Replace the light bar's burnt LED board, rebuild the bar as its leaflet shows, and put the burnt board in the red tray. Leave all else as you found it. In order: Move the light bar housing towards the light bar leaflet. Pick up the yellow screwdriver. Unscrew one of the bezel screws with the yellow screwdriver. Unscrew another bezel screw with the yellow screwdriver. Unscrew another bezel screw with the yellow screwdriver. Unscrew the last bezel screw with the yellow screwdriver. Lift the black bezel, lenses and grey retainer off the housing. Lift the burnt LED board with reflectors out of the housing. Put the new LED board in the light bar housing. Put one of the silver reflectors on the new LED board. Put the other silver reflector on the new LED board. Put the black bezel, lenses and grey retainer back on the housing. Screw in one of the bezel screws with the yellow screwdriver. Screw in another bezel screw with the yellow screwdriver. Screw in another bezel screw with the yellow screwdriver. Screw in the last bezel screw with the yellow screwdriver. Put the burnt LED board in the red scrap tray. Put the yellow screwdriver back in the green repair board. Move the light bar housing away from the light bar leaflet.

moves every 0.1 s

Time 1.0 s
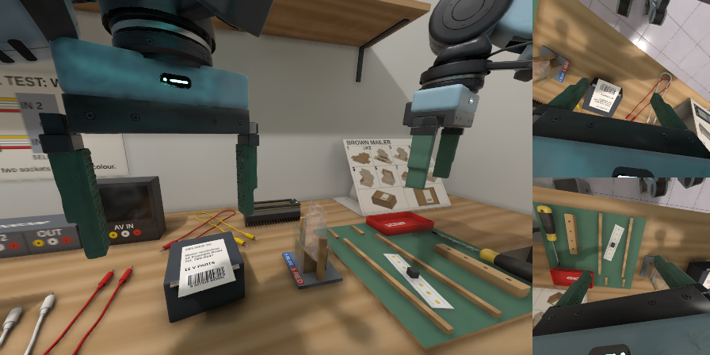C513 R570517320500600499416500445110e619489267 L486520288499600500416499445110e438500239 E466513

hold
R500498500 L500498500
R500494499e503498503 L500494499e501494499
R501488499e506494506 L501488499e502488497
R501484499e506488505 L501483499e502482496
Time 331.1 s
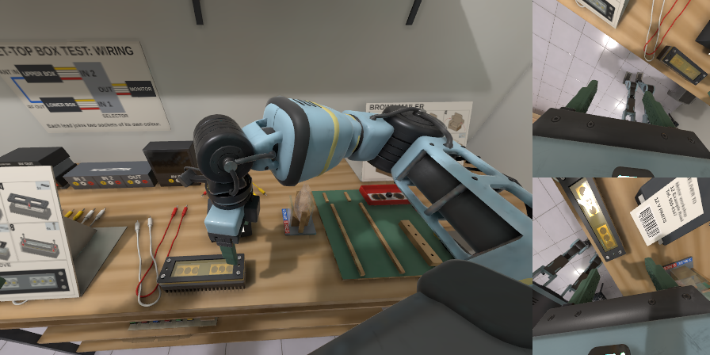C539 R489584302500600500515500599080e563536324 L418555266500600500594500535080e369526211 E479539

L500500500 B510518559
B509515550
B507511538
B504507524
B501503510
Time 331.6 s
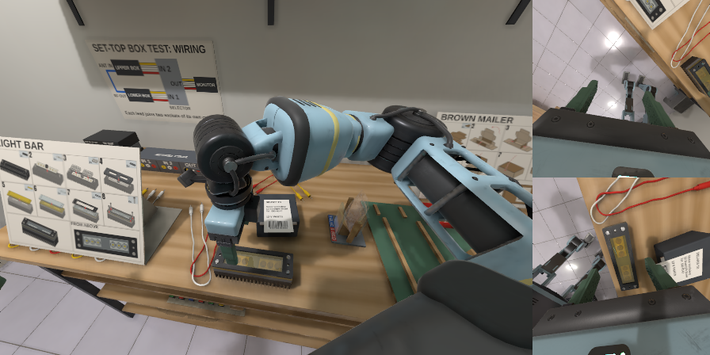C539 R489584302500600500515500599080e564536323 L418555266500600500594500535080e370526211 E479539

hold
hold
hold
hold
hold
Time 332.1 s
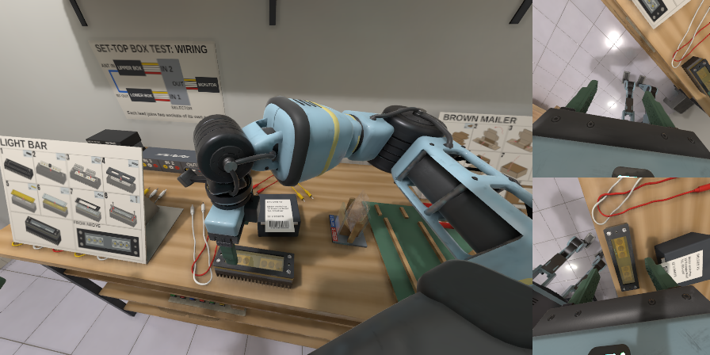C539 R489584302500600500515500599080e563536324 L418555266500600500594500535080e369526211 E479539

hold
hold
R502504500500500500495
R505510500
R510520499
R514527499500501500500
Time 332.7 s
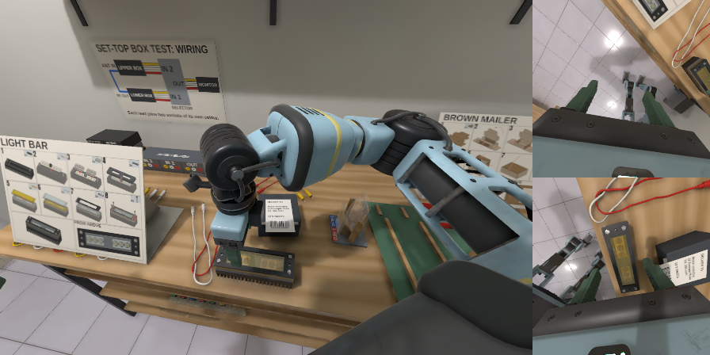C539 R491588302500600500515500599075e566539324 L418555266500600500594500535080e369526211 E479539

R514530499
R511529499
R507528499
R504526500
R501524500
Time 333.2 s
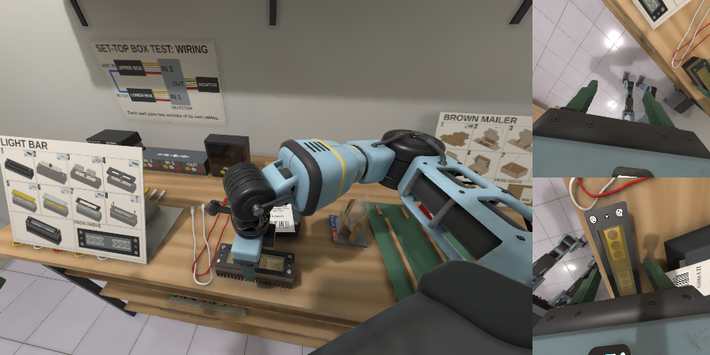C539 R496604302500600500515500599075e571548324 L418555266500600500594500535080e369526211 E479539

R500522500
R500519500
R500515500
R500509500
hold
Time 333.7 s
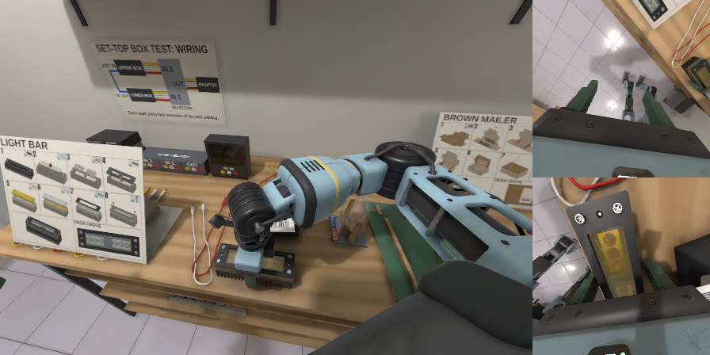C539 R496613302500600500515500599075e571553324 L418555266500600500594500535080e369526211 E479539

R500501500
hold
R500500500
hold
R500499500500500500460
R500500500500500500460
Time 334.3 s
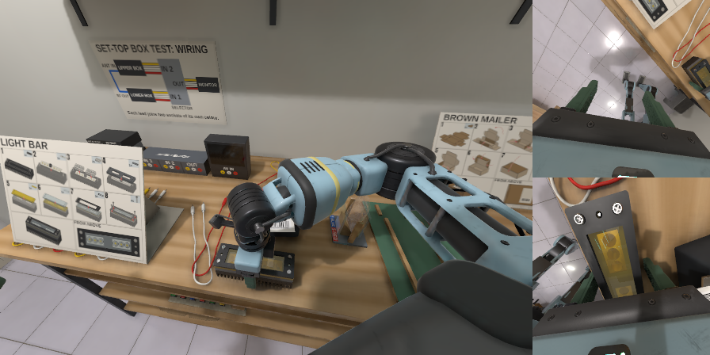C539 R496613302500600500515500599071e571553324 L418555266500600500594500535080e369526211 E479539

R500500500500500500460
R500500500500500500460
R500500501500500500460
R500500500500500500460
R500500500500500500460
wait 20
R500497501e501494501
R500493501
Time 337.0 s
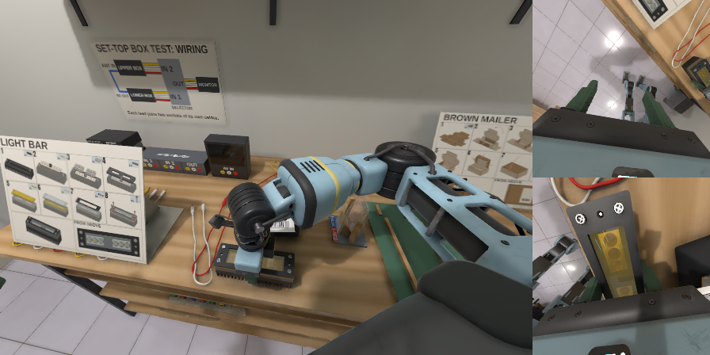C539 R496613301500600500515500599056e571552324 L418555266500600500594500535080e369526211 E479539

R500484500
R499474499
R499464500
R500460501
R502459506
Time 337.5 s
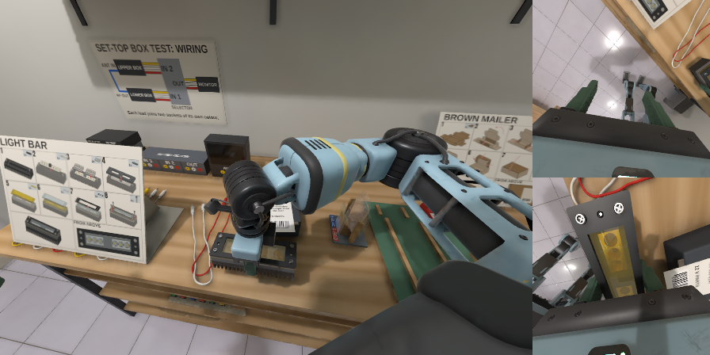C539 R496599302500600500515500599056e571545324 L418555266500600500594500535080e369526211 E479539

R506462512
R511467522
R516474532
R520482540
R523489544e528495495
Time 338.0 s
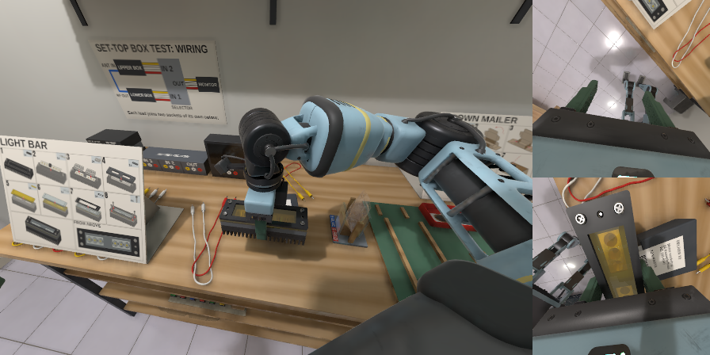C539 R503585315500600500515500599056e580539323 L418555266500600500594500535080e369526211 E479539

R525493545e525499495
R526494546e522500495
R527496546e520501495
R528495546e517500495
R530498545e516500495
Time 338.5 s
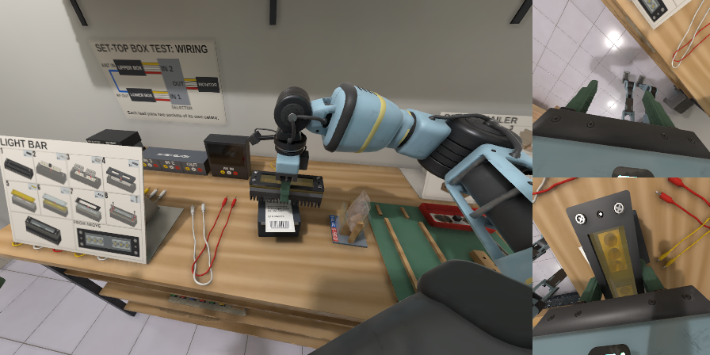C539 R518583341500600500515500599056e592539320 L418555266500600500594500535080e369526211 E479539

R532499544500500501500e515500495
R533499543e512502496
R533499542e508500497
R533501541e505500498
R533503538e503501499
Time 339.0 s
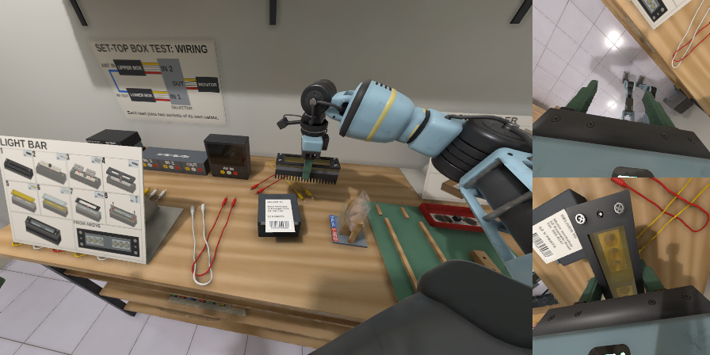C539 R536584364499600499515501599056e598540318 L418555266500600500594500535080e369526211 E479539

R534508534e503503499
R536511531501500500500e505505498
R537515528e505505498
R536516526e503506499
R533517524e501506499
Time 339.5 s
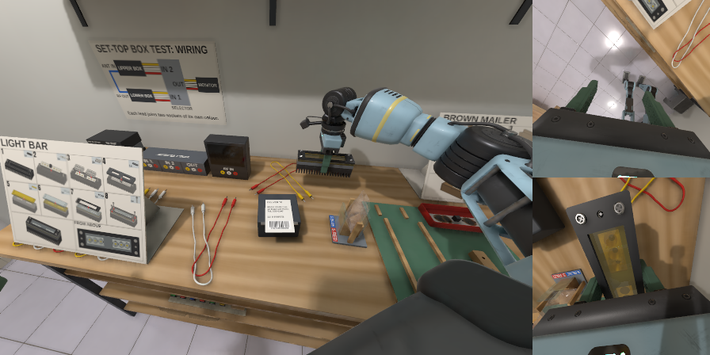C539 R555592381499600500514500599056e600543317 L418555266500600500594500535080e369526211 E479539

R530520521e498508501
R524522517e496509502
R518525512e496510501
R510523507e497509501
R504521503e497509501
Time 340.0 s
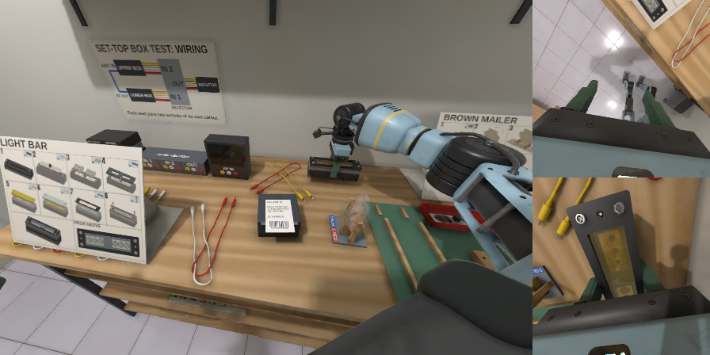C539 R568606389499600500514500599056e598548318 L418555266500600500594500535080e369526211 E479539

R501517500e498508501
R500511500e499505500
R499507499e499503501
R499502499e500501500
hold
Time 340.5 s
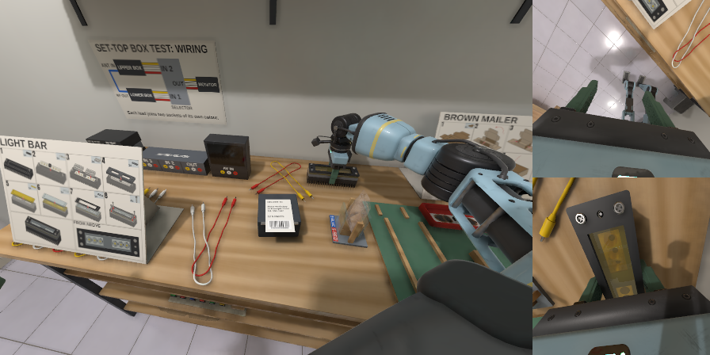C539 R568613390500600500514500599056e598551318 L418555266500600500594500535080e369526211 E479539

hold
hold
R499502500500500501524
hold
hold
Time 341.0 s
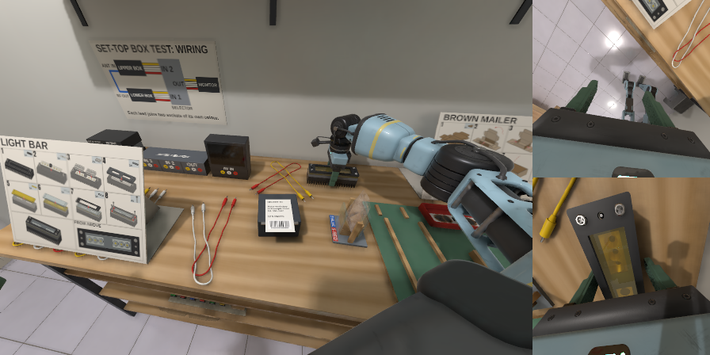C539 R568613390500600500514500599080e597552318 L418555266500600500594500535080e369526211 E479539

hold
R501498499
R501494499
R500487500
R500479500
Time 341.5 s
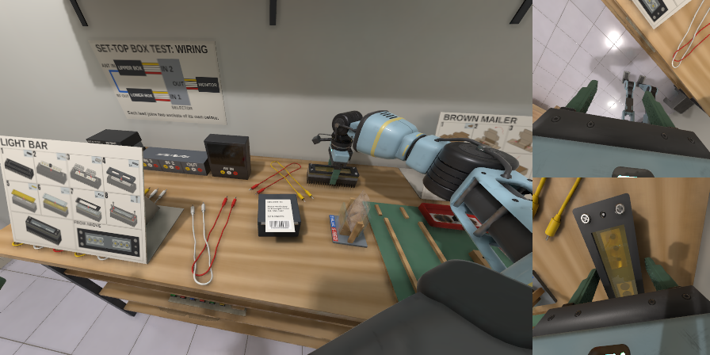C539 R568611389500600500514500599080e598551318 L418555266500600500594500535080e369526211 E479539

R500471500
R500464498
R498459493
R496456485
R495457477
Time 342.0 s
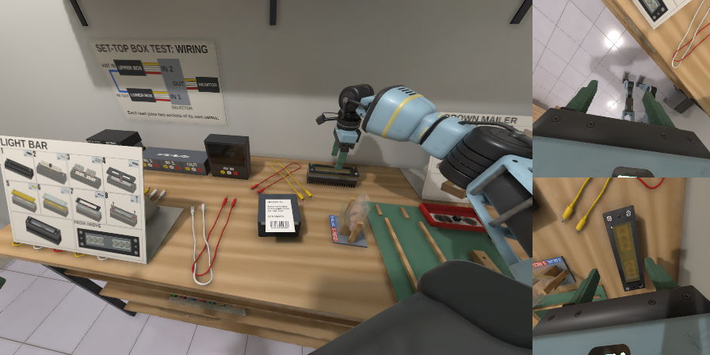C539 R567588385500600501514499599080e602543316 L418555266500600500594500535080e369526211 E479539

R494459471
R493461467e518484490
R492462464
R491467461
R489476457
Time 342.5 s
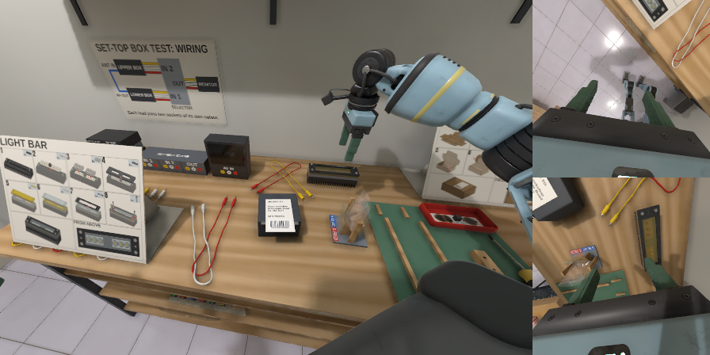C539 R563568366500600501515499599080e612535310 L418555266500600500594500535080e369526211 E479539

R487485453
R485491448
R484494446
R484495445
R485495447e507496493
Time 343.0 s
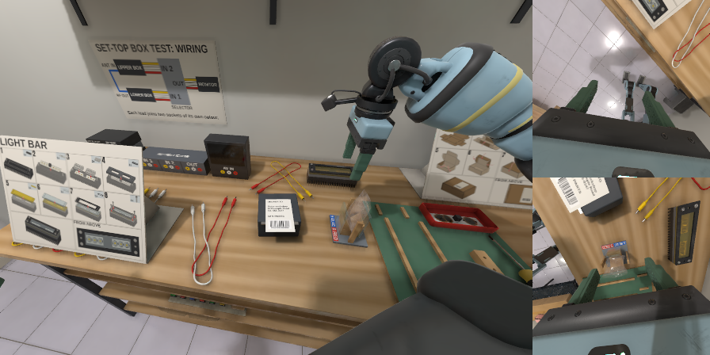C539 R554564338499600501515499599080e620535304 L418555266500600500594500535080e369526211 E479539

R485496449499499499500e504492495
R487497457
R491498470
R495499483
R498500493
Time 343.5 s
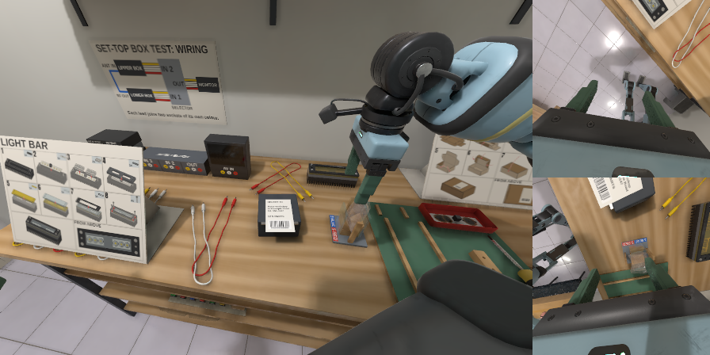C539 R550562321500600501514499599080e621533303 L418555266500600500594500535080e369526211 E479539

R499500498
hold
hold
hold
hold
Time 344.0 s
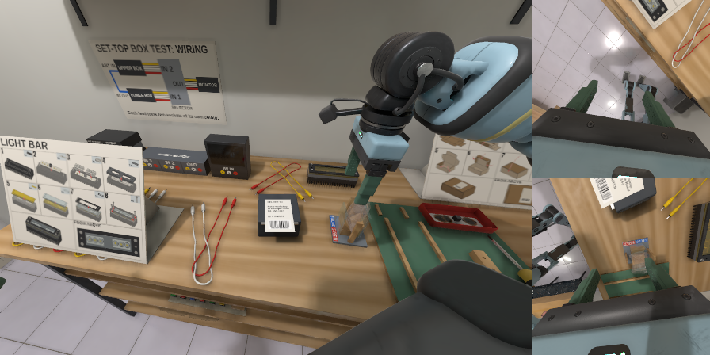C539 R550562321500600500514500599080e621533303 L418555266500600500594500535080e369526211 E479539

hold
hold
hold
hold
hold
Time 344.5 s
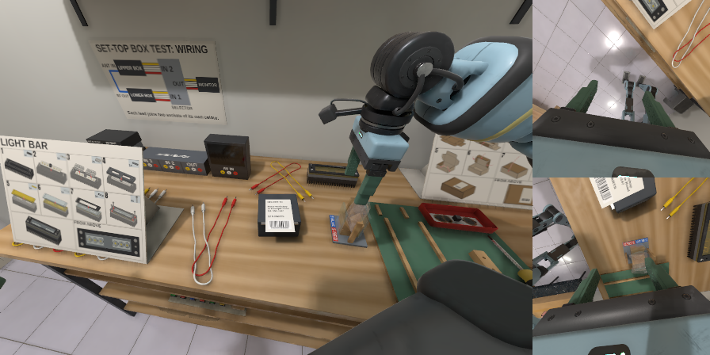C539 R549562321500600500514500599080e621533303 L418555266500600500594500535080e369526211 E479539

done
